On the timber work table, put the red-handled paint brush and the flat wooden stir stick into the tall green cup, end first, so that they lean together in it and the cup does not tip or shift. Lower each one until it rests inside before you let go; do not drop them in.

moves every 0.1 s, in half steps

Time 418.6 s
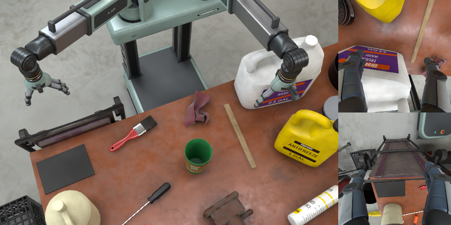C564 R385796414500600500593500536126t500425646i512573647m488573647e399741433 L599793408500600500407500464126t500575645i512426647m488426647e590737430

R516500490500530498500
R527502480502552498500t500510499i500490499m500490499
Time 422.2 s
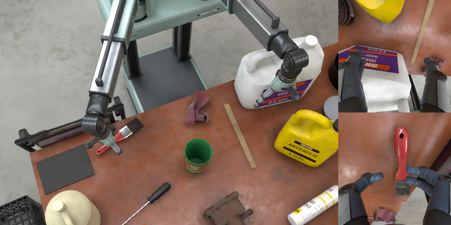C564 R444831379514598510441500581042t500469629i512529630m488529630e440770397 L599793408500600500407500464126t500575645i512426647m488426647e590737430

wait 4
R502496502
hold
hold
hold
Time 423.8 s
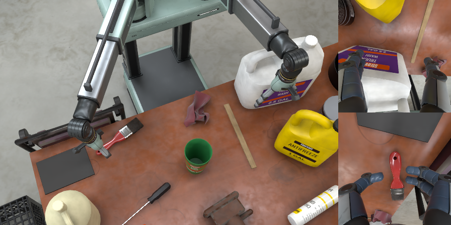C564 R433830375514598511438500578042t500469629i512529630m488529630e430770392 L599793408500600500407500464126t500575645i512426647m488426647e590737430

hold
hold
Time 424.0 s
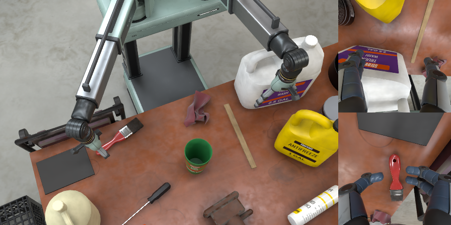C564 R431830375514598511437500578042t500469629i512529630m488529630e429770392 L599793408500600500407500464126t500575645i512426647m488426647e590737430

hold
hold
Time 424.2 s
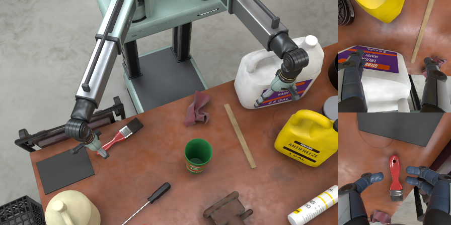C564 R431830374514598511437501578042t500469629i512529630m488529630e429770392 L599793408500600500407500464126t500575645i512426647m488426647e590737430

R500508500
R498518500
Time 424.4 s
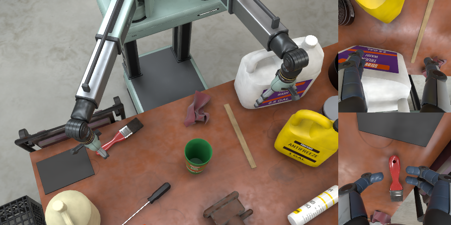C564 R431831374514598511437501578042t500469629i512529630m488529630e429770392 L599793408500600500407500464126t500575645i512426647m488426647e590737430

R498530500
R498538500
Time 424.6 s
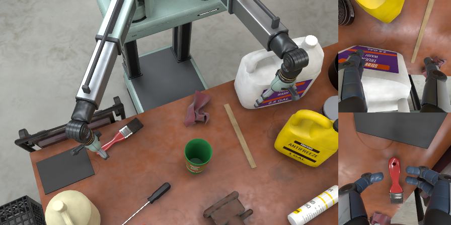C564 R431834374514598511437501578042t500469629i512529630m488529630e429772392 L599793408500600500407500464126t500575645i512426647m488426647e590737430

R498540500
R500538500
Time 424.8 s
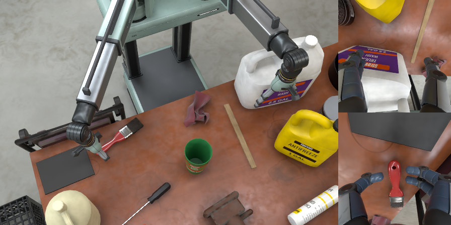C564 R431836374514598511437500578042t500469629i512529630m488529630e429775392 L599793408500600500407500464126t500575645i512426647m488426647e590737430

R500530500
R500522500
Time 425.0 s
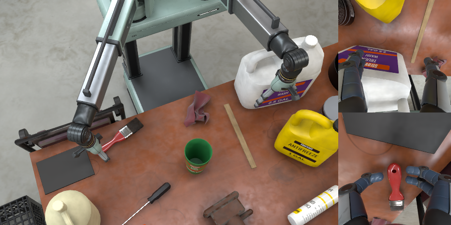C564 R431840374514598511437500578042t500469629i512529630m488529630e428777392 L599793408500600500407500464126t500575645i512426647m488426647e590737430

R500514500
hold
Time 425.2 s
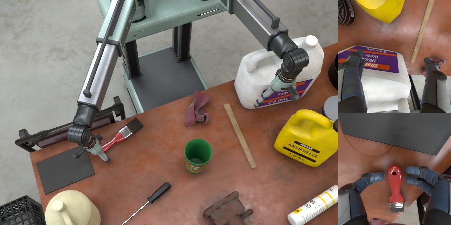C564 R431841374514598511437500578042t500469629i512529630m488529630e428779392 L599793408500600500407500464126t500575645i512426647m488426647e590737430

hold
Ri500500501
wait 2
Rt500506500i500496501m500496500
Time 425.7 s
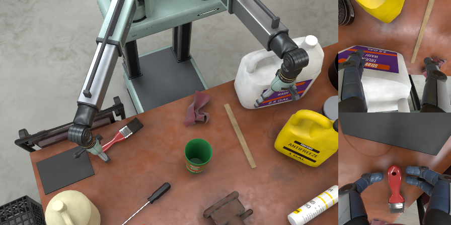C564 R431841374514598511437500578042t500469629i512529630m488529630e428779392 L599793408500600500407500464126t500575645i512426647m488426647e590737430

hold
Ri500496501m500495500
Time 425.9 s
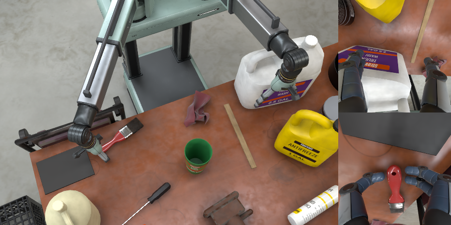C564 R431841374514598511437500578036t500473629i512527630m488527630e428779392 L599793408500600500407500464126t500575645i512426647m488426647e590737430

R502500500i500496501m500496500
Rt500502500i500496501m500496501
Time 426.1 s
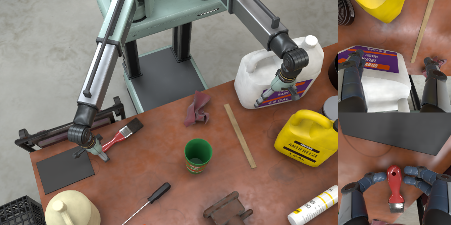C564 R431841374514599511437500578032t500475629i512525630m488524630e428779392 L599793408500600500407500464126t500575645i512426647m488426647e590737430

Rt500497500i500496501m500496501
Ri500496501m500495500
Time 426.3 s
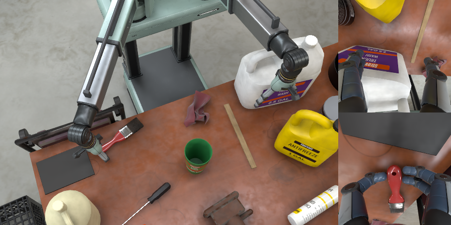C564 R431841374514599511437500578030t500476629i512523630m488523631e428779392 L599793408500600500407500464126t500575645i512426647m488426647e590737430

Ri500496501m500495500
Ri500496501m500495500
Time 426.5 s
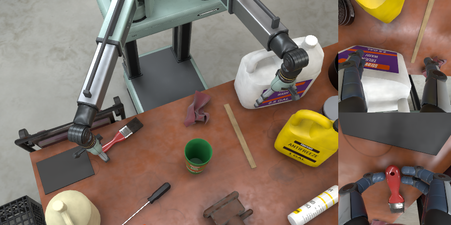C564 R431841374514598511437500578030t500472629i512520630m488519631e428779392 L599793408500600500407500464126t500575645i512426647m488426647e590737430

Ri500496501m500495500
Ri500496501m500500499
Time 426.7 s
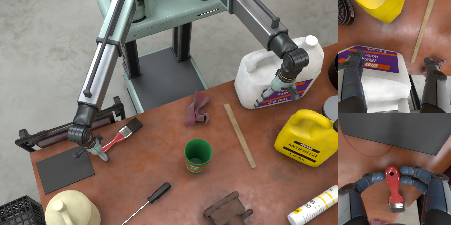C564 R431841374514598511437500578029t500472629i512518630m488517631e428779392 L599793408500600500407500464126t500575645i512426647m488426647e590737430

Ri500496500
Ri500495501m500501500
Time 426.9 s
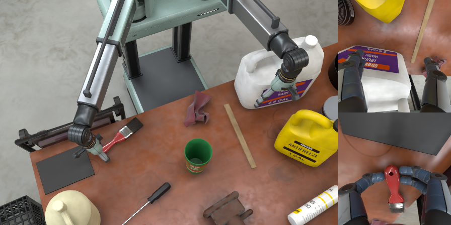C564 R431841374514598511437500578028t500472629i512516630m488518630e428779392 L599793408500600500407500464126t500575645i512426647m488426647e590737430

hold
Ri500496501
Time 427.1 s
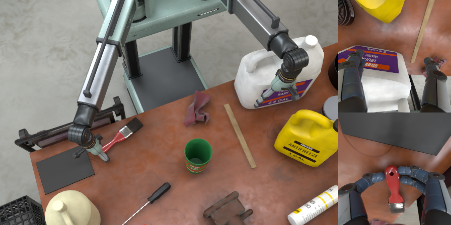C564 R431841374514598511437500578026t500472629i512513630m488519631e428779392 L599793408500600500407500464126t500575645i512426647m488426647e590737430

Ri500496501
Ri500495500
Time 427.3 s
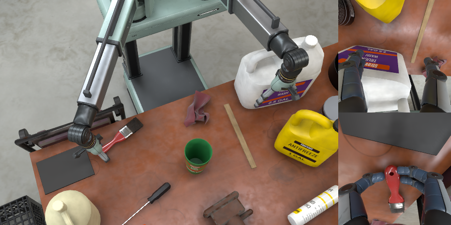C564 R431841374514598511437500578025t500472629i512511630m488518631e428779392 L599793408500600500407500464126t500575645i512426647m488426647e590737430

Ri500495500
Rt500510498i500497499m500495498
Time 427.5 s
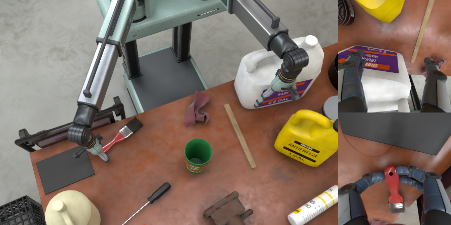C564 R431841374514598511437500578025t500471630i512509630m488518631e428779392 L599793408500600500407500464126t500575645i512426647m488426647e590737430

Rt500517494i500494496m500491495
Rt500520491i500490493m500488493
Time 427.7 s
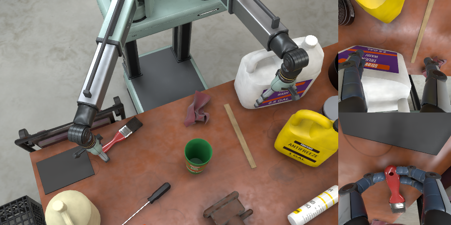C564 R431841374514598510437501578021t500475630i512509630m488517630e429779392 L599793408500600500407500464126t500575645i512426647m488426647e590737430

Rm500488494
Rt500518492i500487493m500486494
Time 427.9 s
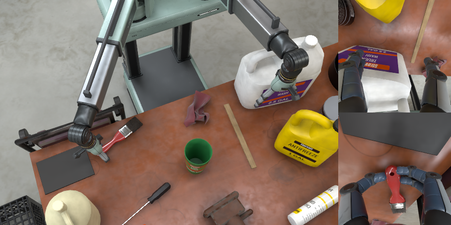C564 R431841374514598511437500578020t500476629i512510630m488518630e429779392 L599793408500600500407500464126t500575645i512426647m488426647e590737430

Rt500516493i500489494m500487495
Rt500518492i500487493m500486494
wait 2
R500496502
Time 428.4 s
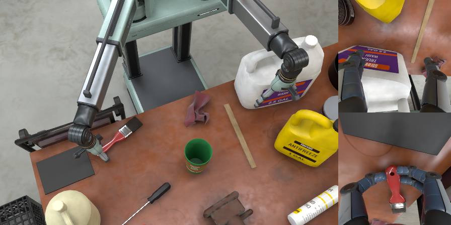C564 R431841374514598511437500578020t500476630i512510630m488518631e429779392 L599793408500600500407500464126t500575645i512426647m488426647e590737430

R500490500
R504476499500498502500
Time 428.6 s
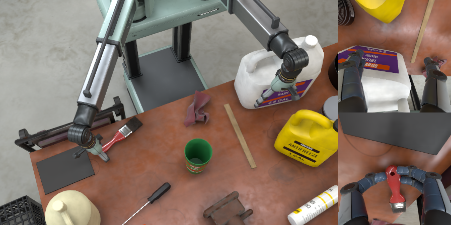C564 R431841374514598511437500578020t500476630i512510631m488518631e429779392 L599793408500600500407500464126t500575645i512426647m488426647e590737430

R511460494497496506500t500514494i500489494m500488495
R526438488492492511500t500512494i500490494m500489495
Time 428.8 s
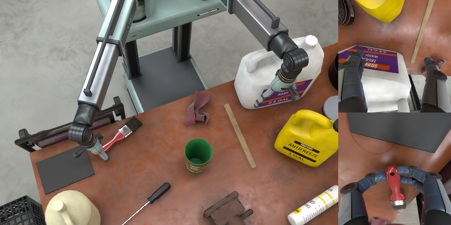C564 R431837373512599510436500577020t500476630i512510631m488518631e429776392 L599793408500600500407500464126t500575645i512426647m488426647e590737430

R539416480487488516500
R557394470483484522500
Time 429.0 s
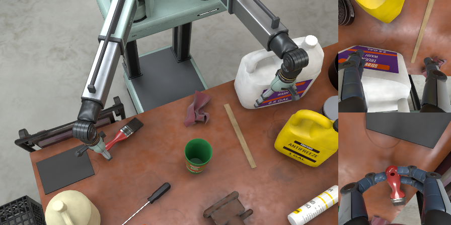C564 R435831372507600507433500575020t500476630i512510631m488518631e434771392 L599793408500600500407500464126t500575645i512426647m488426647e590737430

R570380464478484527500
R581372462474482528500
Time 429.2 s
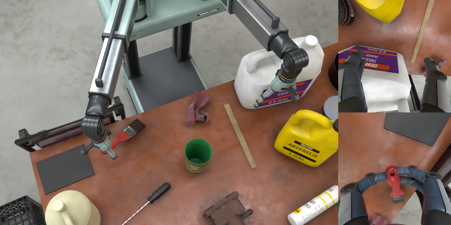C564 R440821368499600501430499571020t500476630i512510631m488518631e442763392 L599793408500600500407500464126t500575645i512426647m488426647e590737430

R585368460469484530500
R587366462467482529500t500514493i500489493m500488493
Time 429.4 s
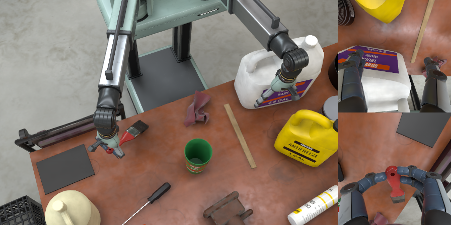C564 R446811365491599492427499568020t500476630i512510631m488518631e451755394 L599793408500600500407500464126t500575645i512426647m488426647e590737430

R588366465465482529500t500515493i500488493m500486493
R592366469463482529500t500517491i500486492m500485492
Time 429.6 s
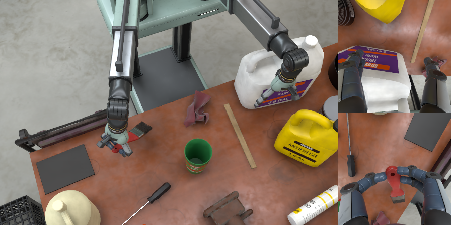C564 R453800362484597482424499564020t500476630i512510631m488518632e461747396 L599793408500600500407500464126t500575645i512426647m488426647e590737430

R593368472463482529500
R595370476463480529500
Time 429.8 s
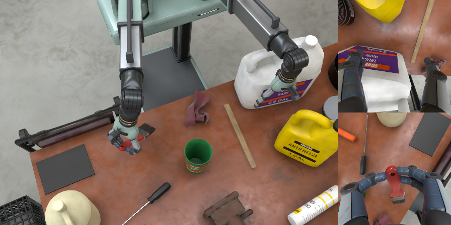C564 R460790359477593472420499561020t500477630i512510631m488518632e470740400 L599793408500600500407500464126t500575645i512426647m488426647e590737430

R596370478463478529500
R599372485461476529500
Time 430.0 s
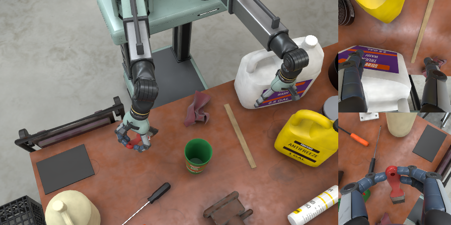C564 R468779357472588461417498556020t500477630i512510631m488518632e479734403 L599793408500600500407500464126t500575645i512426647m488426647e590737430

R601374487461474529500
R605378489461472531500
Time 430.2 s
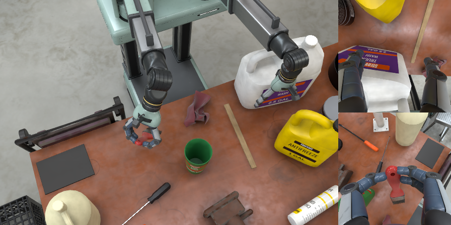C564 R476769355468580450413497550020t500477630i512510631m488518632e488729408 L599793408500600500407500464126t500575645i512426647m488426647e590737430

R608382492459472530500
R616386495457472530500
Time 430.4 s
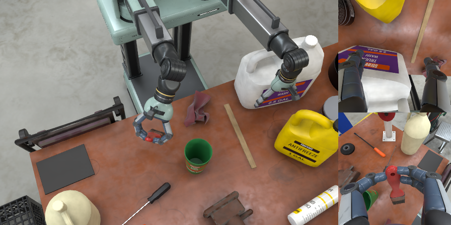C564 R484760354466571439410494544020t500477629i512510631m488518632e496726413 L599793408500600500407500464126t500575645i512426647m488426647e590737430

R620394498455472528500
R628408499454474523500
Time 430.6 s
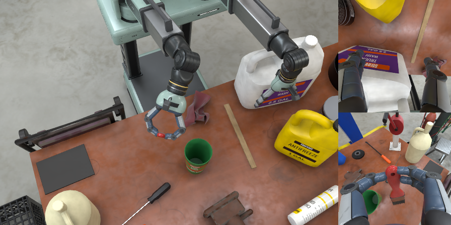C564 R494751354466561428408492537020t500477629i512510631m488518632e504723418 L599793408500600500407500464126t500575645i512426647m488426647e590737430

R634424500451474519500
R634446500452478511500
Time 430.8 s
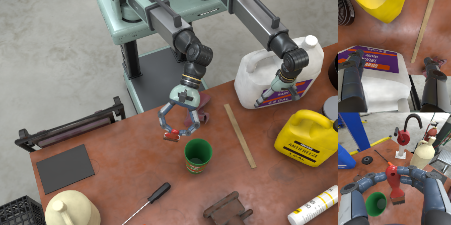C564 R505745353468549419406492532020t500477629i512510631m488518632e512724422 L599793408500600500407500464126t500575645i512426647m488426647e590737430

R627464501453480503500
R605482500462484498500t500515493i500487493m500486492
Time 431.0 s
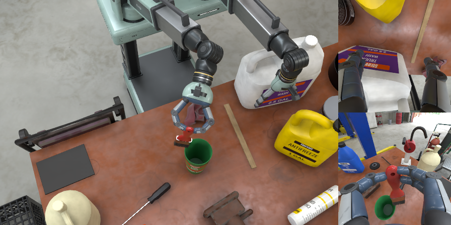C564 R515742353472538412404495528020t500477629i512510631m488518632e519727426 L599793408500600500407500464126t500575645i512426647m488426647e590737430

R579492500470486496500t500513494i500489494m500488493
R548498501482492495500t500512495i500490494
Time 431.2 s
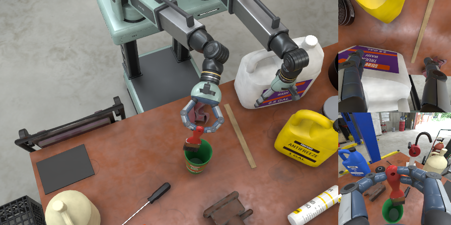C564 R521742352475531408403498525020t500477629i512510631m488518632e523730428 L599793408500600500407500464126t500575645i512426647m488426647e590737430

R528500500490494497500t500513494i500489493
Rt500514494i500488493m500487493
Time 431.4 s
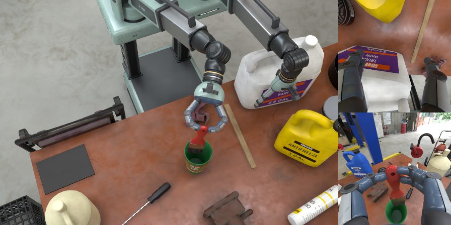C564 R523742352477529407403499524020t500477629i512510631m488518632e524731429 L599793408500600500407500464126t500575645i512426647m488426647e590737430

R506500501t500516493i500487492m500486492
Rt500516492i500486491m500485491
